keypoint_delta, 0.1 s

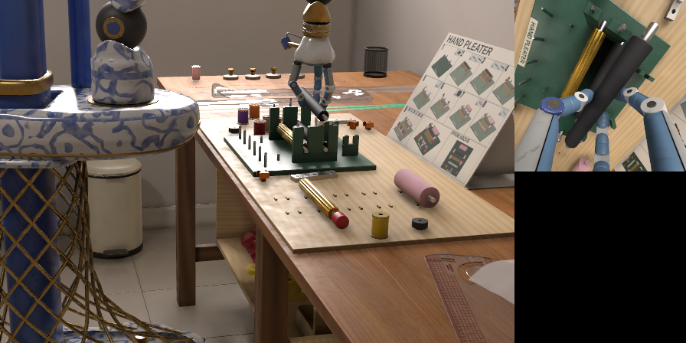R 131 404 1901, -2 100 8, 97 0 24, 33, tips 0 -19 149, 22 17 150, -21 16 150. Base. Camera 1338, 1 29 96, 100 -2 0

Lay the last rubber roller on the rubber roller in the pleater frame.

R500506500516500506486499499t500515493i494491497m507490497
